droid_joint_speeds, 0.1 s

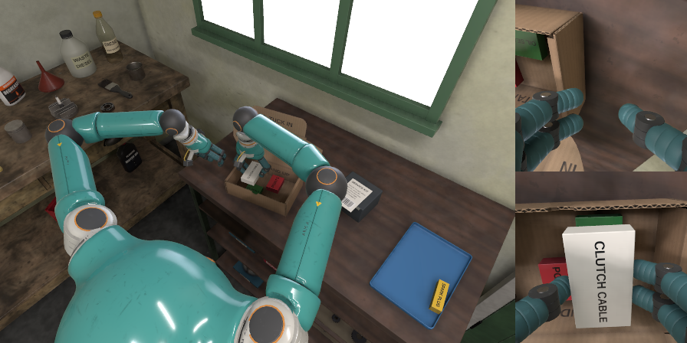R joints 122 27 -77 73 94 -89 -20, 539 70 926, 8 0 -100, -4 100 0, 42, tips 0 -30 145, 12 30 146, -12 30 146. L joints 97 85 -62 121 86 -68 -24, 521 208 934, 37 -22 -90, -1 97 -24, 27, tips 0 23 145, 12 -22 147, -12 -22 147. Torso joints 397. Base. Camera -66 -305 1735, 57 34 -75, 47 -88 -4

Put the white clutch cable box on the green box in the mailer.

[0.01, -0.03, 0.00, -0.03, 0.00, -0.01, 0.00, 0.78, 0.000, 0.000, 0.000, 0.000, 0.000, 0.000, 0.000, 0.000, 0.000, -0.02, 0.03, 0.00, 0.00, 0.01, 0.03, -0.03, 0.78, 0.000, 0.000, 0.000, 0.000, 0.000, 0.000, 0.000, 0.000, 0.000, 0.000, 0.000, 0.000, 0.00]
